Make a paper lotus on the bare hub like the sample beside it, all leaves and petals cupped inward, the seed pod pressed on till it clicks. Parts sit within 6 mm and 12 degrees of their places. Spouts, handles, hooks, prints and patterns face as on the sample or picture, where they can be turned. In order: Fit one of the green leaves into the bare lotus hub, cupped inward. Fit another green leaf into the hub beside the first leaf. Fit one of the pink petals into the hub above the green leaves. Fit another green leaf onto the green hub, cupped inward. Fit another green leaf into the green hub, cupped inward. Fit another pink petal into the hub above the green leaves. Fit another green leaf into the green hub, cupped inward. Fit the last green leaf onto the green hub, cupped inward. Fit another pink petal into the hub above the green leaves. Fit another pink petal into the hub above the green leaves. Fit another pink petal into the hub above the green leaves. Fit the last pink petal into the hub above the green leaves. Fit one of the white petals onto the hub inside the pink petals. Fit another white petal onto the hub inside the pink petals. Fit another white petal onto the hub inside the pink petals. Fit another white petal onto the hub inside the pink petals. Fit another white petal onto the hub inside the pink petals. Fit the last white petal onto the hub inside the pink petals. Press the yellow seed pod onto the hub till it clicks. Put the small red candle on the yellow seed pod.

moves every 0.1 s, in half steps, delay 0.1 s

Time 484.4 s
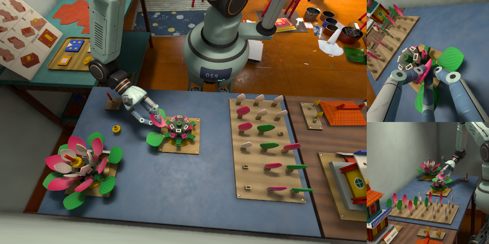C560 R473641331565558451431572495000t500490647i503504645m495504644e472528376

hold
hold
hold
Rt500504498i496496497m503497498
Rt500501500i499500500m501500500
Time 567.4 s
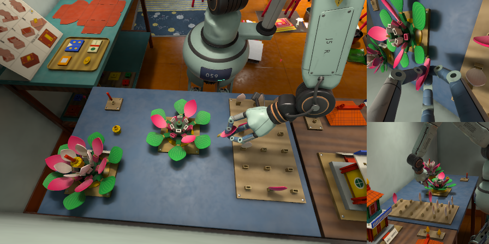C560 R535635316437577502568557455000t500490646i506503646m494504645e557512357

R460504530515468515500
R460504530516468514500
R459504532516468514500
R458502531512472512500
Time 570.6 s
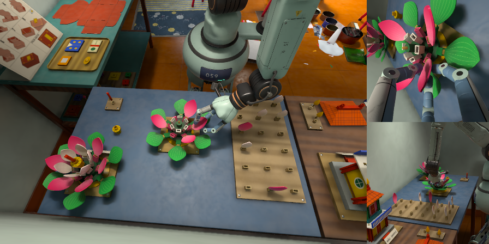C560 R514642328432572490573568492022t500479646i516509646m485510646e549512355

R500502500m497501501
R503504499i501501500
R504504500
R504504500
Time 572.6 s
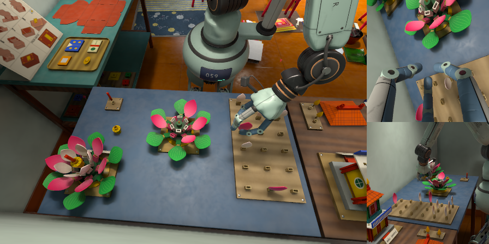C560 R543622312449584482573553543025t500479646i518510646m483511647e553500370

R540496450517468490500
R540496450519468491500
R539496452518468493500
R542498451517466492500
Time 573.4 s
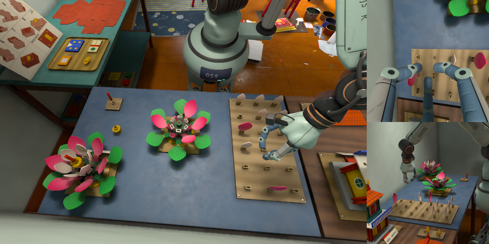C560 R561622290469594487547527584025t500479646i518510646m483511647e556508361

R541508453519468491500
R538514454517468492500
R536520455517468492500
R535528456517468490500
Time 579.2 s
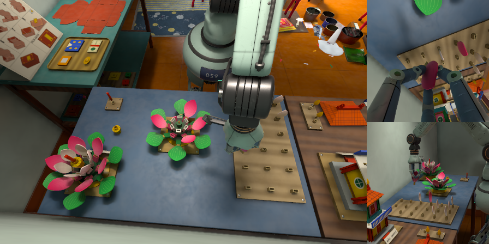C560 R538621301526596504582476552001t500488646i506504646m495504646e530503364

R453494541504536486500
R453494541504534486500
R453496541504534486500
R453496542505536485500
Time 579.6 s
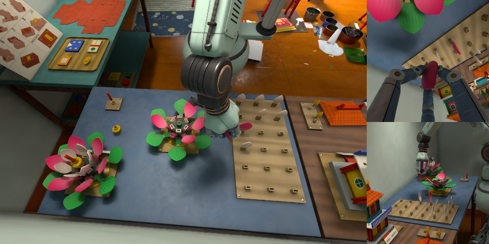C560 R528619309537593498590465528001t500488646i506504646m495504646e524500370

R453498542505536485500
R453500542504536486500
R455502541504534486500
R454504543504536486500
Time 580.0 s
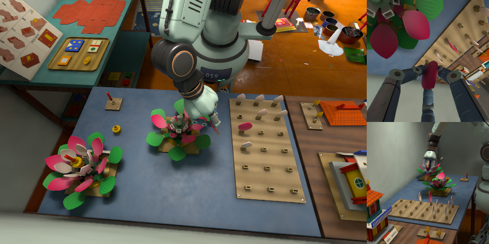C560 R518619318545589489589455502001t500488646i506504646m495504646e518498375

R455506541504536486500
R454506543504536486500
R454508543504536486500
R454510543504534486500
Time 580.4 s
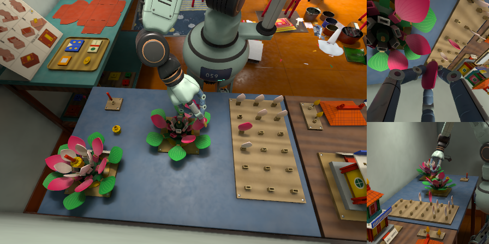C560 R509620327550584478581446477001t500488646i506504646m495504646e512497379

R456512544505534485500
R457512542505534485500
R455514541504536486500
R458518540504536486500
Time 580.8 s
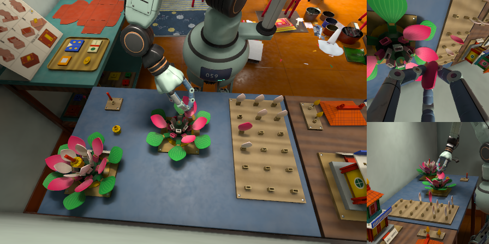C560 R499622336552579467566439456001t500488646i506504646m495504646e503499383

R460520541504536486500
R458524540504534486500
R458528540504532486500
R460532537505528489500
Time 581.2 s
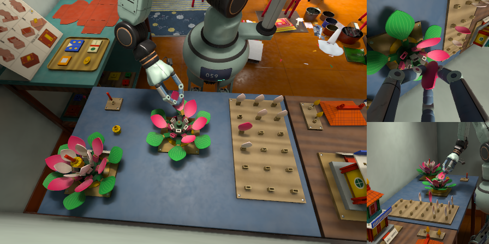C560 R490627344550574456545434440001t500488646i506504646m495504646e493502386

R466536533503520493500
R477532518
R489526506500504500500
R499516497
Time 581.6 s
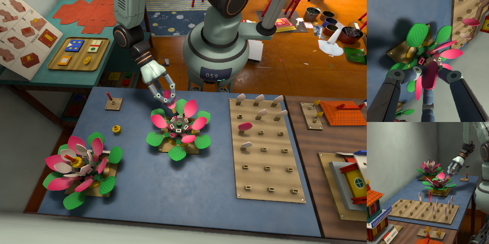C560 R484634350548573451534433434001t500488646i506504646m495504646e485507387

R501508498
hold
hold
hold
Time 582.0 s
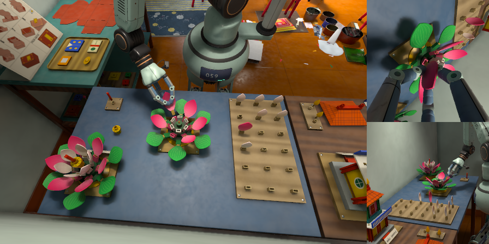C560 R484635349547573450534433434001t500488646i506504646m495504646e485508386

R502504496502500501500
R503508493504502502500
R504510491
R504510491
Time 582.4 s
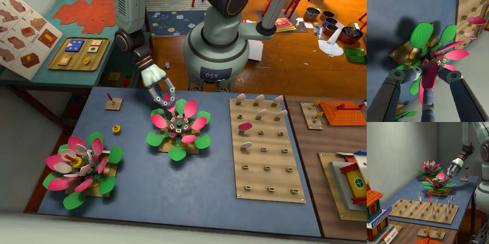C560 R484637348546574451534434432001t500488646i506504646m495504646e485509385

R504512491
R504514491
R504514491
R504512491
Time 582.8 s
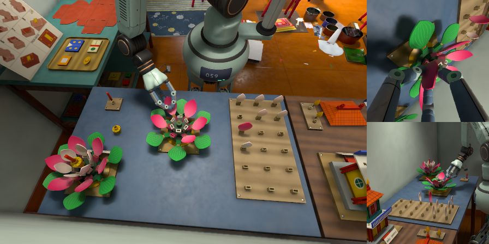C560 R485639346546574451534434432001t500488646i506504646m495504646e484511383

R504508495
hold
hold
hold
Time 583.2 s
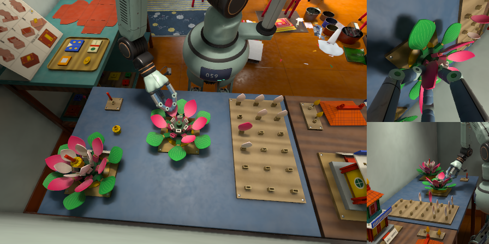C560 R486640346546574451534434432001t500488646i506504646m495504646e484511382

Rt500507496i492495494m508495494
Rt500501499i500500498m500499498
Rt500494500i509504500m491504500
Rt500492501i512506501m488506501
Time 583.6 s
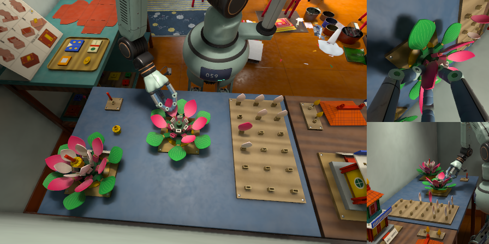C560 R486640346546574451534434432009t500485646i510506645m491506646e484511382

Rt500492500
Rt500496500
hold
hold
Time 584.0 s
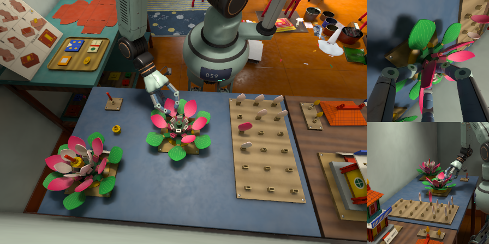C560 R486640346546574451534434432025t500479646i518510647m482510647e484511382

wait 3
R499502502
R496498505
R492488508
R488476512
R481466518
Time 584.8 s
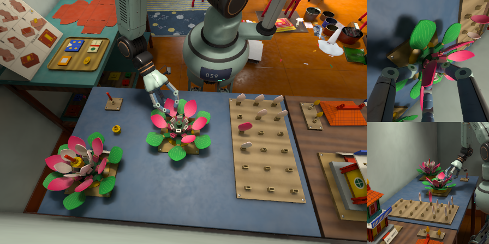C560 R484638347546574451534434432026t500479646i518510647m482510647e484510384

R478460521
R479456523
R490456517502500501500
R508462508504502500500
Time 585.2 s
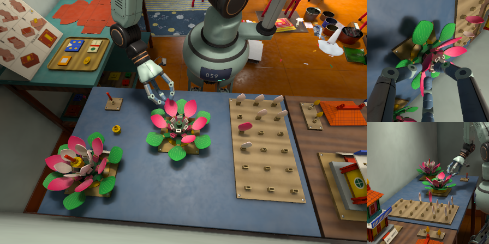C560 R480630351546574451534435432026t500479646i518510647m482510647e489504390

R530468496508504497500
R549472484515506496500
R565476476520510494500
R582482469526514492500
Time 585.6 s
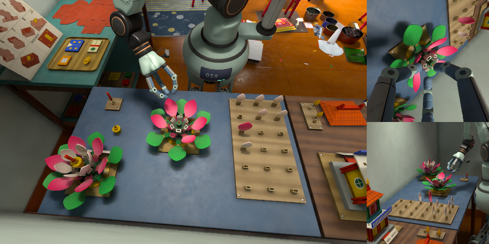C560 R488623350545577456530440426026t500479646i518510647m482510647e500497390

R590490466530514491500
R594498461532514492500
R596506457532516492500
R598514456533518490500
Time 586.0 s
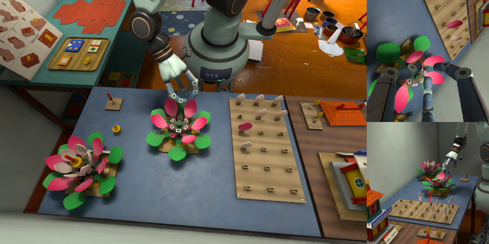C560 R510622341546584471516460410026t500479646i518510647m482510647e514493386

R595518459532518492500
R594522461532516492500
R594528461530516491500
R594536461532518492500
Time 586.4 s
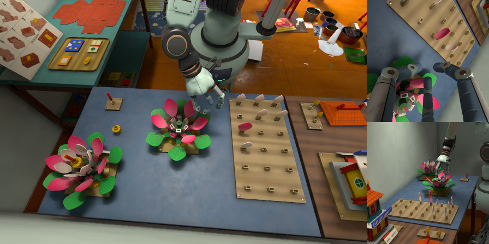C560 R528626334547587484505480402026t500479646i518510647m482510647e521496377

R589540467529516493500
R580544472523514493500
R567550482513510495500
R553556489
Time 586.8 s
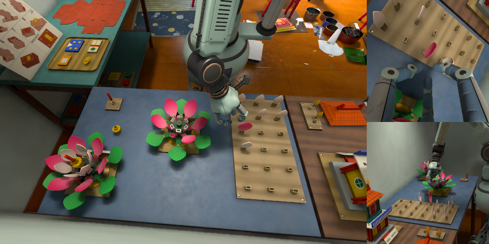C560 R547635328550587496493500400026t500479646i518510647m482510647e527503365

R540556494501502498500
R532552497
R522542499
R515528500
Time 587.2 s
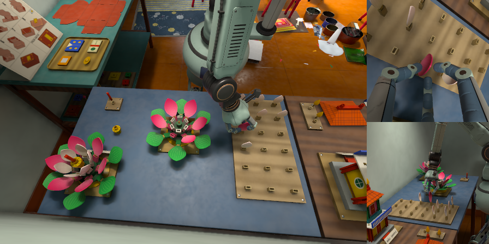C560 R555648327550587497492501400026t500479646i518510647m482510647e529511356

R509516500
hold
hold
hold
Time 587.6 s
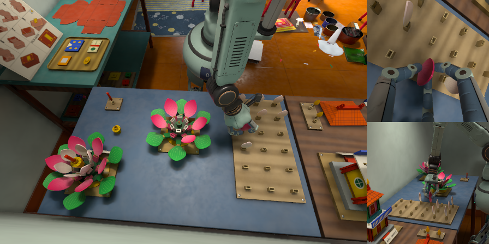C560 R557650327550586497492501400026t500479646i518510647m482510647e529512354

R500500500
Rt500505500i496498500m505497500
hold
R501500503t500505500i496498500m505497500
Rt500505500i496497500m505497500
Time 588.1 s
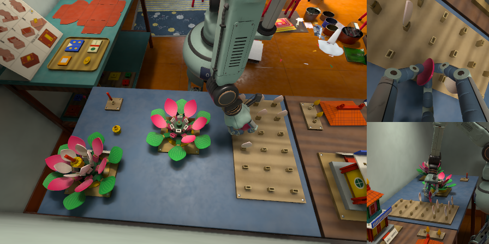C560 R557650327550586497492501400016t500484646i515509647m487508647e529512355

Rt500505500i496497500m505497500
R499500502t500505500i496497500m505497499
Rt500505500i495498500m505497499
R500500504499500502500t500505500i495498500m505497500
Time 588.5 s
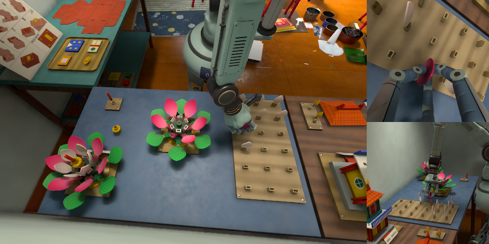C560 R557650327550586497492501400006t500489647i511506647m492505647e529512355

R501494503t500501500i499499500m501499500
R499484502t500503498i496497497m504496497
R500472500t500507495i493494494m508494493
R498460499t500510494i491493493m510493492
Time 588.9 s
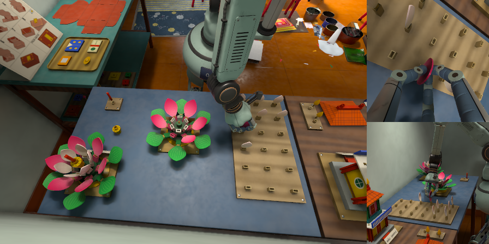C560 R557647328549587496492500400001t500490647i507505646m494504646e530509357

R486450496503500499500t500509495i491494494m509494494
R470444489504502495500i492495495m508494495
R452444479509508491500i494495496m505493496
R435446473515512487500
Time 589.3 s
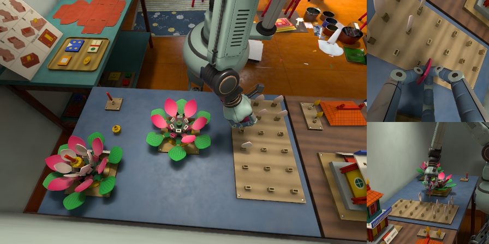C560 R551635325552585497489504401000t500490646i506504644m496504645e527504364

R422452469520514485500
R414458468524516485500
R407466467526516485500
R403472468526514485500
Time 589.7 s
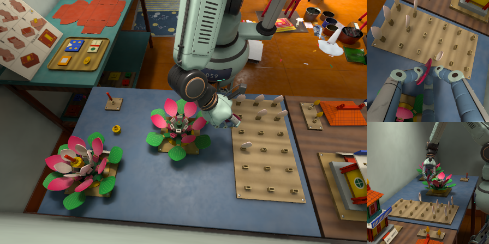C560 R530624318563578506479524405000t500490646i506504644m496504645e517507363

R401482467525514487500i495495497m505492496
R400490469527514488500
R401500471529514489500
R400508473528514491500
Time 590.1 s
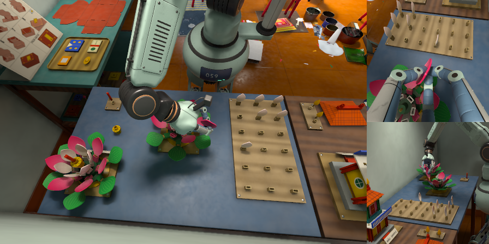C560 R511622312570570513473543414000t500490646i506504645m495504645e503519357

R401518476529514493500
R402528480531514494500
R412536487529512493500
R425540491526512496500i496494497m504492496
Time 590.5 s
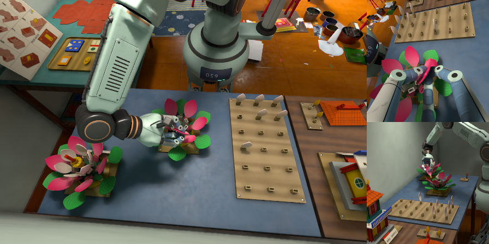C560 R491627308575563521468562429000t500490646i506504645m495504645e489539351

R439540495521510498500
R454538499512506499500
R470532504505502498500
R487524505503502499500
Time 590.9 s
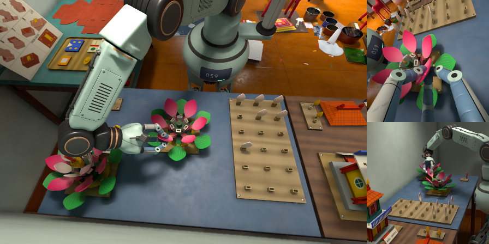C560 R480635309577559524466570438000t500490646i505504645m495503645e482555350

R498516505
R501506503t500510495m503491496
hold
hold
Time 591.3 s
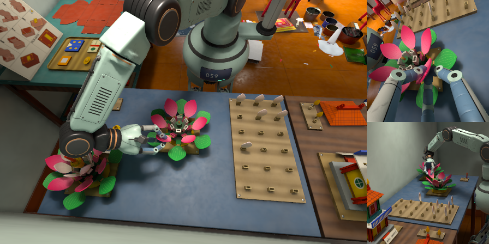C560 R480637309577559524465570438000t500490646i505504645m495503645e481557350

R502502501503498503500
R502506501505496504500
R504508502505496502500
R503508503504498502500
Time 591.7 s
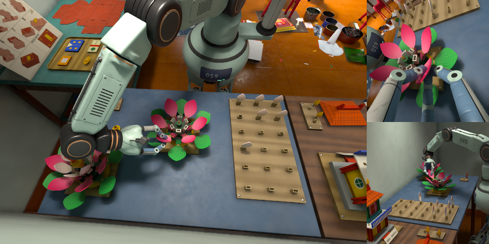C560 R480638309575560528465572439000t500490646i505504645m495503645e482558350

R504508506
R504508506i498494498m503492497
R506510507
R505512509
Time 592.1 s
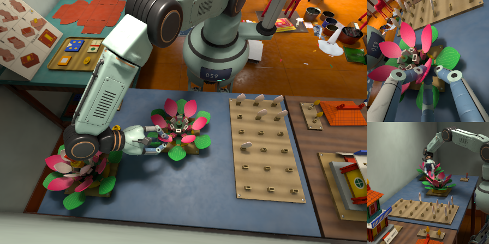C560 R481640311575560528465572440000t500490646i506503645m495503645e483557349

R505514509
R505512509
R504508506
hold
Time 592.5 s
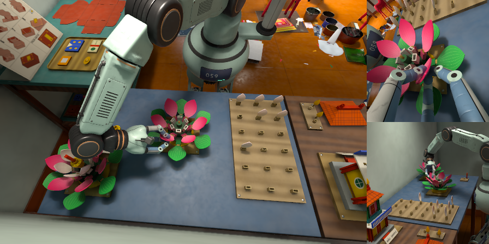C560 R482642312575560528465572440000t500490646i506503645m495503645e483556350

hold
hold
Rt500506497i499497498m501496498
Rt500500499i499500500m501500500
Rt500498500i502501500m498501500
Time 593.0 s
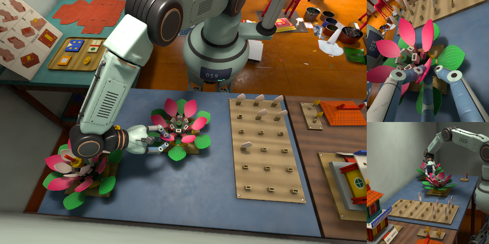C560 R482642312575560528465572440000t500489647i506504645m495504645e483556350

Rt500496500i504502500m496502500
Rt500490500i509505500m489506500
Rt500490500i509505501
Rt500495500i508504501m492504501
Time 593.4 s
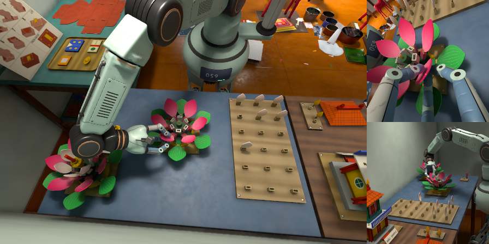C560 R482642312575560528465572440018t500480647i513508645m487508646e483556350

Rm495502501
hold
R499502497
R498504495
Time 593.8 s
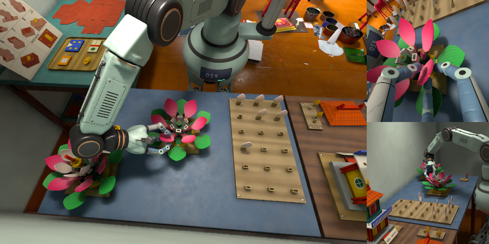C560 R482642312575560528465572440025t500479647i517510646m483510646e483557349

R498506495
R494500495
R488490497
R477476497
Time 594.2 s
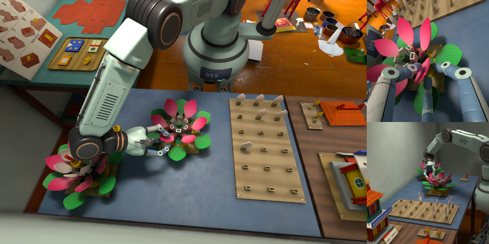C560 R480642311575560528465572440025t500479647i517510646m482510646e482559349

R468466492
R466460492
R472458494
R490458498500498500500
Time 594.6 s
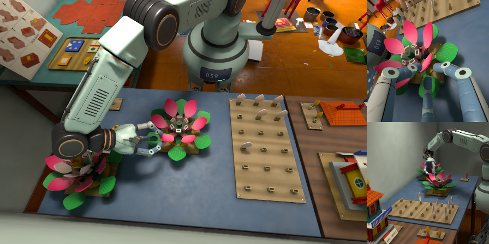C560 R473633310575560528465572439025t500479647i517510646m482510646e480560351

R516458503501498503500
R544462509499494508500
R567464517498490514500
R587470521496486518500
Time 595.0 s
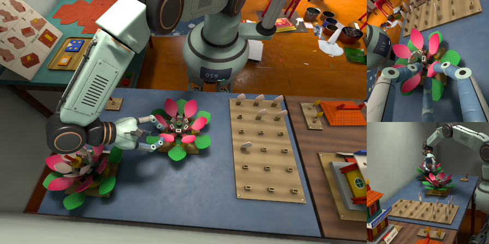C560 R482626312570565530464569437025t500479647i517510646m482510646e487543351

R599478522495484522500
R609486526493482525500
R609492526490482526500
R610498527489482526500
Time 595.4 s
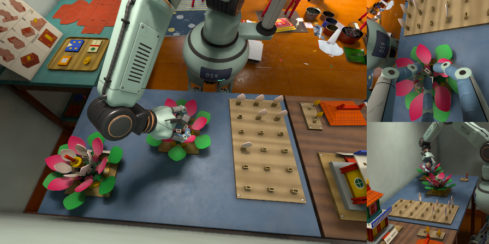C560 R504623317553578534460558429025t500479647i517510646m482510646e505520355

R610502529487482525500
R611504530486480522500
R611508530486480522500
R608510528484482521500
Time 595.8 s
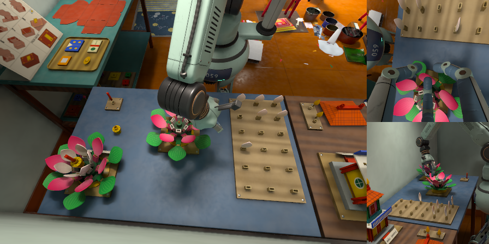C560 R527624324533589532462544418025t500479647i517510646m482510646e524506362

R610512529482482520500
R608514528481482518500
R608516528480480515500
R611516530481480513500
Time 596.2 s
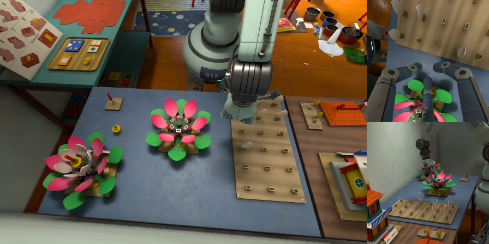C560 R550628330515596522470526408025t500479647i517510646m482510646e538499370

R609516531481480513500
R609518531480480511500
R605518529481480509500
R603520528483482508500
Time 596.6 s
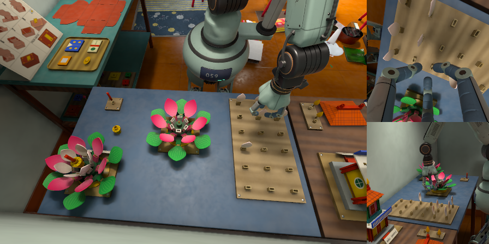C560 R573632336503600509483510402025t500479647i517510646m482510646e551497374

R602520528485484504500
R590522525488488501500
R578524522493492501500
R557530514
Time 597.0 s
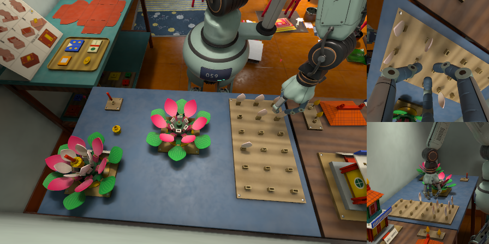C560 R593637341499600501492500400025t500479647i517510646m482510646e563500375

R535540509
R515548505
R505554502
R500548500
